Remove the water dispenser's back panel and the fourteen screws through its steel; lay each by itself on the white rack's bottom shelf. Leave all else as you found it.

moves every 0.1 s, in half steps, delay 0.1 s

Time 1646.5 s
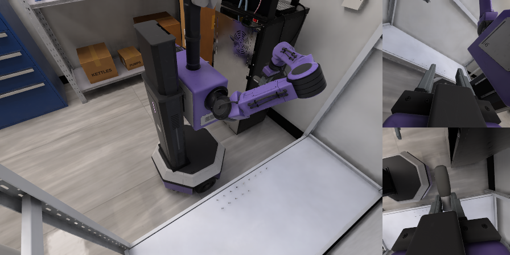C549 R598659468488597521587500550025e588587374 L537680494537513408418458461052e442637563

R500498497 B522501512
B513501507
R498498496500500500500
hold
hold
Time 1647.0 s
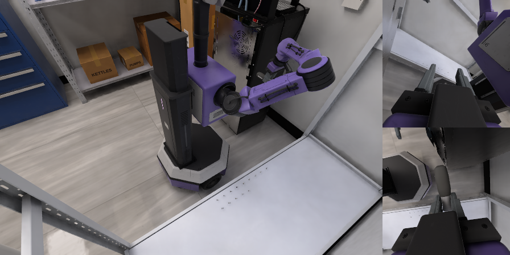C549 R604659475487597521585500552025e599587383 L543680500540513409419458459052e447637567

hold
hold
hold
hold
B500500500
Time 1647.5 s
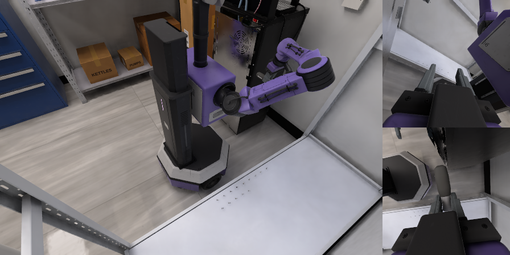C549 R604659475487597521585500553025e599587383 L542680500540513409419459459052e446637567

R500506500 L500506500
R500520500e500518500 L500520500e500520500
R500538500e500536500 L500538500e500538500
R500552500e500552500 L500552500e500552500
R500554500e500556500 L500554500e500556500
R500548500e498552499 L500548500e500550500
